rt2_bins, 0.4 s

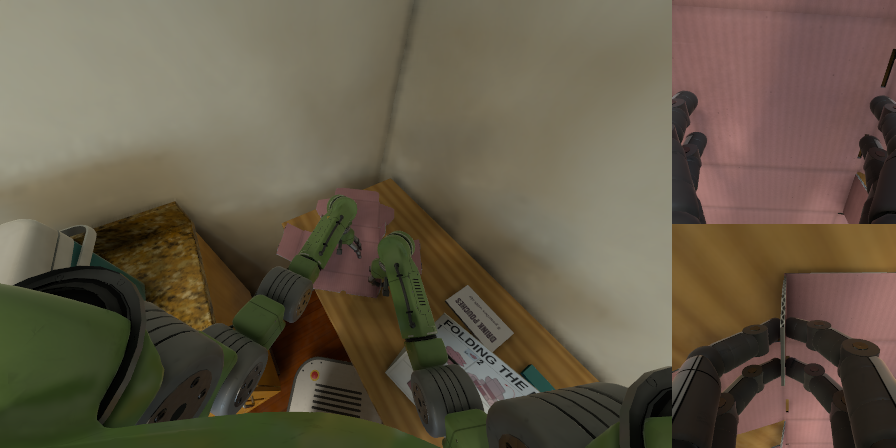R 439 -93 65, 8 1 -100, -3 100 0, 0, tips 18 -6 146, 18 6 146, -18 5 146, -18 -7 146. L 549 63 38, 0 -1 -100, -4 100 -1, 126, tips 18 74 146, 18 -74 146, -18 -74 147, -18 74 147. Base. Camera 106 11 817, 59 10 -81, 16 -99 0

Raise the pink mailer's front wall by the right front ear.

0 128 128 128 128 128 128 255 128 128 128 128 128 128 128 128 128 128 128 128 128 127 108 130 128 123 0 128 128 128 128 128 128 128 128 128 128 128 128 128 128 128
